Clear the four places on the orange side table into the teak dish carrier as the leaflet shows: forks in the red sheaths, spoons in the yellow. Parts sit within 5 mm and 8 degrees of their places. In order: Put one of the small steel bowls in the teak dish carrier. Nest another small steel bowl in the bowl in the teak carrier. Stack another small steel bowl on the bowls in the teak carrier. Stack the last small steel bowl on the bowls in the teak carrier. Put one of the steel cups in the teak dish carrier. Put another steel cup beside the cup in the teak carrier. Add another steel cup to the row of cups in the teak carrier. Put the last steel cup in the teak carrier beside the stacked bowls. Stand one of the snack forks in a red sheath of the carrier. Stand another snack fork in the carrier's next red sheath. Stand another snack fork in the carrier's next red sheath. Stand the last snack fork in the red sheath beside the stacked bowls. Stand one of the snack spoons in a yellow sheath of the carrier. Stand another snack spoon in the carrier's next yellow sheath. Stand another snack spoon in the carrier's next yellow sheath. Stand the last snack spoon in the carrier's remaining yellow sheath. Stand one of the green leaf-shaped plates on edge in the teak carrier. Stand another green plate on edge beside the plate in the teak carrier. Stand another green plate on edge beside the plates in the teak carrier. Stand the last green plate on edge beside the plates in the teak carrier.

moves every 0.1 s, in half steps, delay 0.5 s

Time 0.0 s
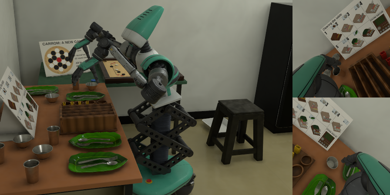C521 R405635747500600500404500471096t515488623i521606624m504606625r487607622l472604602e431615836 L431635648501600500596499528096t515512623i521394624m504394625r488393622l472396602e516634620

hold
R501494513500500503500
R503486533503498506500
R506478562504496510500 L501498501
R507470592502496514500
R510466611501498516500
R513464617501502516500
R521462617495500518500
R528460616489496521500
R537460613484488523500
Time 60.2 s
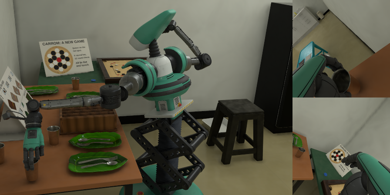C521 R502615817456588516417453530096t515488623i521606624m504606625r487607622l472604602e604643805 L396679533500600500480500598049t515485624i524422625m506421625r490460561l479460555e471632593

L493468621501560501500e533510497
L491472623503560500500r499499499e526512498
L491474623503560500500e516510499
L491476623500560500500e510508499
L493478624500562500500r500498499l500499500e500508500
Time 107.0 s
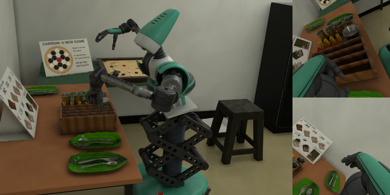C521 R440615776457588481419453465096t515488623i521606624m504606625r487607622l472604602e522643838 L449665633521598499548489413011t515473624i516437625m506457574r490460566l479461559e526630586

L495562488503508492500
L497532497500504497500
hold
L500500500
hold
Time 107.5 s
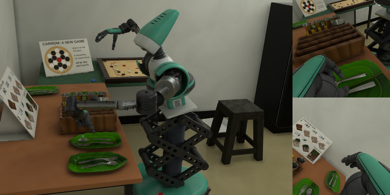C521 R440615776457588481419453465096t515488623i521606624m504606625r487607622l472604602e522643838 L444685608544589509523499403011t515472624i515436625m506457574r490460566l479461560e506638593

L500500500
L500502500
L503504500
L503506500
L503506500
L503508500
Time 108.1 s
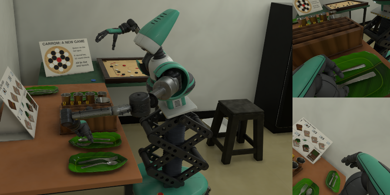C521 R440615776457588481419453465096t515488623i521606624m504606625r487607622l472604602e522643838 L443693607548587509519500402011t515472624i515436625m506457574r490460566l479461560e501642597

L501510499
L500510500
L500510500
L500510500
L500510500
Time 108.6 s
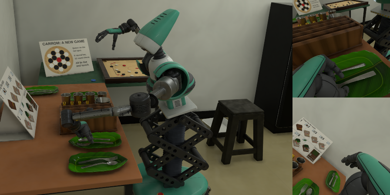C521 R440615776457588481419453465096t515488623i521606624m504606625r487607622l472604602e522643838 L444695607548588509519500402011t515472624i515436625m506457574r490460566l479461560e501642597

L501510501
L501512501
L500500500
L501498499t499499500
hold
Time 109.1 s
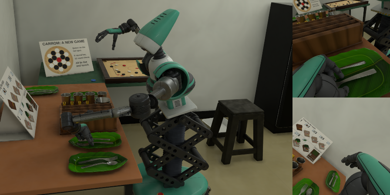C521 R440615776457588481419453465096t515488623i521606624m504606625r487607622l472604602e522643838 L444698607548587509519500402011t515472624i515436625m506457574r490460566l479461560e501643597

hold
hold
hold
Lt500498500i500501500
Lt500496500i500503500
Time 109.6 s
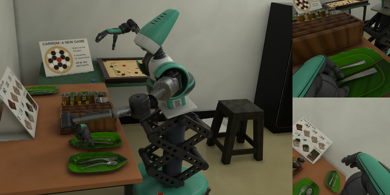C521 R440615776457588481419453465096t515488623i521606624m504606625r487607622l472604602e522643838 L444698607548587509519500402011t515472624i515436625m506457574r490460566l479461560e501644597

Lt500496500
Lt500496500i500503500
Lt500496500i500503500
Lt500496500i500503500
Lt500496500i500504500
Lt500496500
Lt500496500i501504500
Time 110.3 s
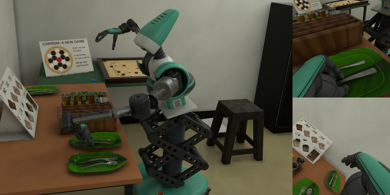C521 R440615776457588481419453465096t515488623i521606624m504606625r487607622l472604602e522643838 L444698607548587509519500402006t515468624i516438625m506457574r490460566l479461560e501644597

Lt500499500i500501500
Lt500497499i501504499m500500498r500500498l500500498
Lm500500497r500500497
Lt500495498i501505498m500500497l501500497
Li500505499m500500497r500500497
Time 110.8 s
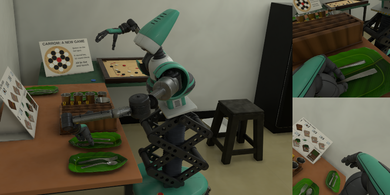C521 R440615776457588481419453465096t515488623i521606624m504606625r487607622l472604602e522643838 L444698607548587509519500402000t515463625i516442626m506457574r490460566l479461560e501644597

Lm500500497r500499498l500499498
L501498501
L501488501
L500478500
hold
L501494499
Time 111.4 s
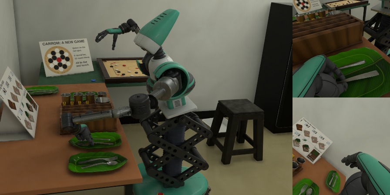C521 R440615776457588481419453465096t515488623i521606624m504606625r487607622l472604602e522643838 L444698607548587509519500402000t515462624i516443626m506456570r490460562l479461557e501644597

hold
L500498500
L499496501
L497478503499500501500
L493454510498498504500
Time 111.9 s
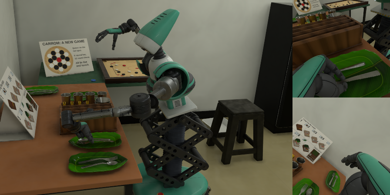C521 R440615776457588481419453465096t515488623i521606624m504606625r487607622l472604602e522643838 L444695607547588509519500402000t515462624i516443626m506456569r490459561l478460556e501643597

L482428525500496511500
L472410540498492518500
L465404554496490528500e523462484
L461406564496488534500e525462485
L456412573494486538500
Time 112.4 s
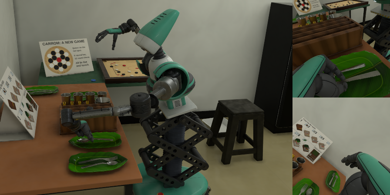C521 R440615776457588481419453465096t515488623i521606624m504606625r487607622l472604602e522643838 L443692607547588509519499402000t515462624i516443626m506456569r490459561l478460556e502642596

L455420580493486542500
L453430585491486546500
L453436590490488551500t502495499r500500499l500500499
L450444596488492552500e497478503
L447452599487494553500
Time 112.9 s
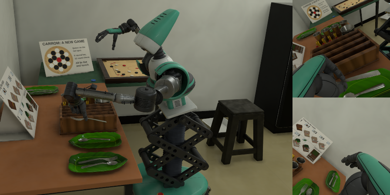C521 R440615776457588481419453465096t515488623i521606624m504606625r487607622l472604602e522643838 L434669621525597508527501404000t515462624i516443626m506456569r490459561l478460556e506634593

L445464603487496556500
L444474604487500556500
L441486601485504557500e465490521
L440498600485508557500
L441516593487510556500t500496499i501505498
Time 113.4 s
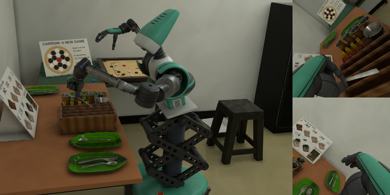C521 R440615776457588481419453465096t515488623i521606624m504606625r487607622l472604602e522643838 L418651644480598498536505407000t516462624i516443626m506456569r490459561l478460555e508628592

L448536579488510552500
L466544551492510538500
L482544525495506524500
L494528508
hold
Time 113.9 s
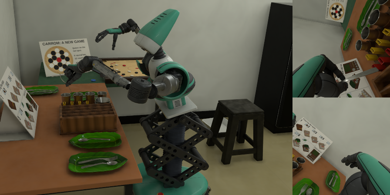C521 R440615776457588481419453465096t515488623i521606624m504606625r487607622l472604602e522643838 L401646671435575487530509405000t516462624i516443626m506456569r490459560l478460555e500625598

hold
L499502499500502500500
hold
hold
L501502499497500503500
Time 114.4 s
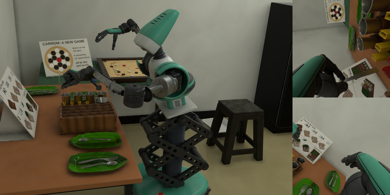C521 R440615776457588481419453465096t515488623i521606624m504606625r487607622l472604602e522643838 L394654681418556487522510403000t516463625i516444625m506456569r490459560l478460555e494633601

L504506499494500505500
L504512499493502507500
L504512499493504507500
L503512500493502507500
L501510499494502505500
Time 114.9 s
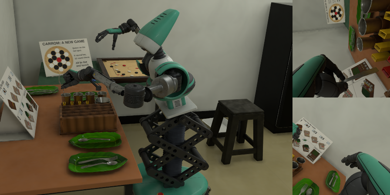C521 R440615776457588481419453465096t515488623i521606624m504606625r487607622l472604602e522643838 L393655680418556488521510403000t516463625i516444625m506456569r490459560l478460555e494633601

L501508499
L501508499499500501500
L500510500
L500508500
L501504501
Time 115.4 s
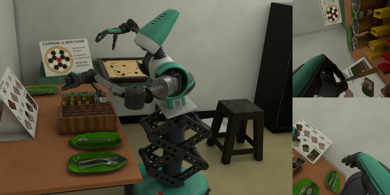C521 R440615776457588481419453465096t515488623i521606624m504606625r487607622l472604602e522643838 L394658680414550486519505402000t516463625i516444625m506456569r490459560l478460555e495635601

hold
hold
hold
L500516500
L501532501497502500500
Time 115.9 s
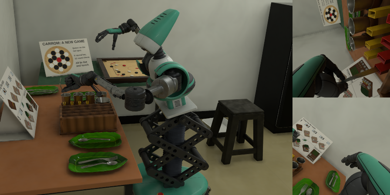C521 R440615776457588481419453465096t515488623i521606624m504606625r487607622l472604602e522643838 L394660680414549485519504402000t516463625i516444625m506456569r490459560l478460555e495636601

L501542501
L501542501497502500500
L503542503
L503536503e501514501
L503526500
L503514500
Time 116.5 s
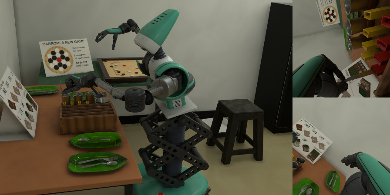C521 R440615776457588481419453465096t515488623i521606624m504606625r487607622l472604602e522643838 L394663680414549485518503402000t516463625i516444625m506456569r490459560l478460555e495638601

L506506500
hold
L496502498
L490502498
L490502498
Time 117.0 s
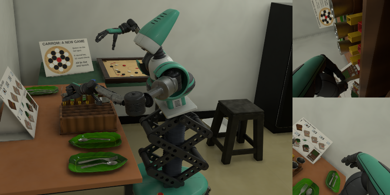C521 R440615776457588481419453465096t515488623i521606624m504606625r487607622l472604602e522643838 L395673681414549486517502402000t516463625i516444625m506456569r490459560l478460555e495643601

L492502497
hold
hold
hold
Lt500498499i500502499
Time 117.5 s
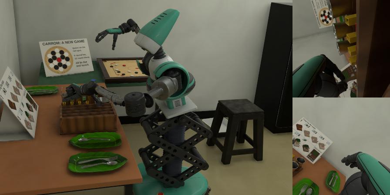C521 R440615776457588481419453465096t515488623i521606624m504606625r487607622l472604602e522643838 L394674680414548486517502402000t515463624i516444625m506456569r490459560l478460555e495643601

Lt500499500i500501500
Lt500501500i500499500
Lt500502500i500498500
Lt501503500i500498500
Lt501503500i500497500
Lt500505500i499495500m500500502r500500502l500500502
Lt500504500
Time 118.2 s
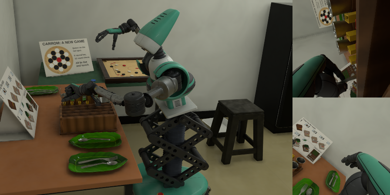C521 R440615776457588481419453465096t515488623i521606624m504606625r487607622l472604602e522643838 L393674680414549486517502402000t514463625i516443626m506456569r490459560l478460555e495643602

Lm500500502r500500503
Lm500500502l500500502
L507494502m500500502r500500502
L518488502m500500502r500500502
L528474504m500500502
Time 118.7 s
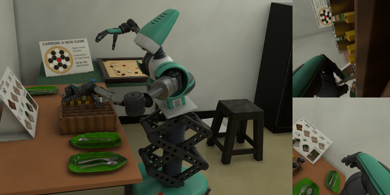C521 R440615776457588481419453465096t515488623i521606624m504606625r487607622l472604602e522643838 L393674680414549486518502402006t515468625i516439625m506456570r490459561l478460556e495643602

L534458507r500501502l501501501
L531454507
L523460504
L513474502
hold
